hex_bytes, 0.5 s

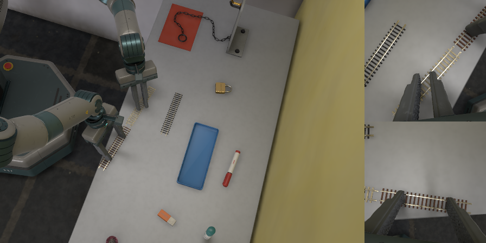R -94 1439 528, 28 95 -14, -46 0 -89, 80. L -9 1437 683, 15 93 -34, -93 1 -38, 17. Camera 1456, 9 91 40, 100 -9 0

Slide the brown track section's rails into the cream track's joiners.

7F97D87FE7FF8008025E780680880280B808808DD6
